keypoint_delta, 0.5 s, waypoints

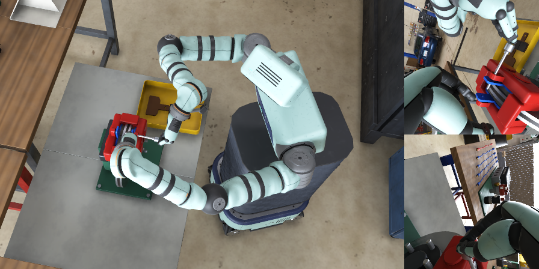R -39 1326 618, -49 87 8, -17 -1 -99, 0, tips 15 34 105, 16 41 105, 5 36 61. L -148 1252 548, -35 93 11, -21 4 -98, 25, tips 13 -13 105, 13 -65 105, 5 -36 62. Base. Camera 1628, 6 90 43, 100 -7 0

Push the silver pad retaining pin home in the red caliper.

R467502505500499505499499496t503533481i506470480m500500495 L498501500501500499501500499t500501500i500500500m500500500 B500500500
